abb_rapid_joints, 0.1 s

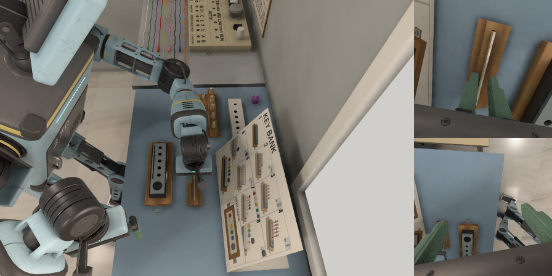R joints 138 68 -85 119 -70 108 -66, 394 -332 304, 0 -1 -100, -87 -50 0, 110. L joints 96 4 -78 77 69 -96 -7, 508 -32 51, -1 0 -100, -97 -24 1, 16. Torso joints 416. Base. Camera 609 -436 920, -9 55 -83, 98 19 2
T_ROB_R: MoveAbsJ [137.6,67.7,-84.8,118.6,-70.3,108.2,-65.7], vmax, fine, tool0;
T_ROB_R: g_MoveTo 110.0;
T_ROB_L: MoveAbsJ [95.8,3.9,-77.6,76.8,68.5,-95.8,-6.5], vmax, fine, tool0;
T_ROB_L: g_MoveTo 15.6;
Set_torso [415.9];
Set_base [0.0,0.0,0.0];

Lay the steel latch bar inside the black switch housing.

T_ROB_L: MoveAbsJ [94.7,3.7,-78.3,75.9,67.6,-94.5,-7.0], vmax, fine, tool0;
Set_base [0.0,0.1,0.0];
